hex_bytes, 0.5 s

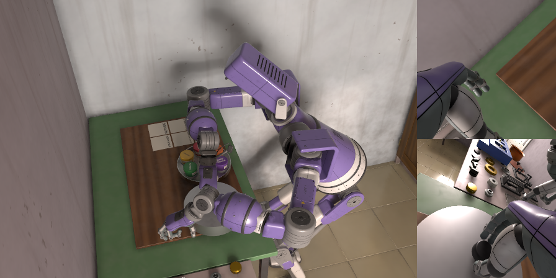R -47 1300 1125, 0 100 0, -7 0 -100, 37, tips 15 20 125, 24 72 126, 6 72 125, -10 40 66. L -161 1280 947, 0 100 0, 100 0 1, 79, tips 15 1 125, 24 -93 126, 6 -94 126, -10 -40 66. Base. Camera 1396, -3 67 75, 100 5 0

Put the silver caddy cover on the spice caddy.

800803833800800800E338259817707E77327C27F473B7B68008007DF8008008008008008002CB800800800800800800800800800800800800800800800
